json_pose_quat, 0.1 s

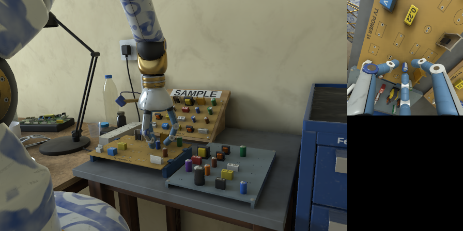R 547 134 38, 0 1 -100, 100 0 0, 31, tips 0 -24 146, 21 12 147, -20 12 146. Base. Camera -13 -245 277, 84 49 -24, 49 -87 -5
{"arm": {"position": [0.547, 0.134, 0.038], "rotation": [0.002, -0.706, -0.708, -0.004], "gripper": 0.031, "thumb": [0.000, -0.024, 0.146], "index": [0.021, 0.012, 0.147], "middle": [-0.020, 0.012, 0.146]}, "base": [0.000, 0.000, 0.000]}

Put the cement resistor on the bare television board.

{"arm": {"position": [0.547, 0.134, 0.044], "index": [0.021, 0.011, 0.147], "middle": [-0.020, 0.011, 0.146]}}
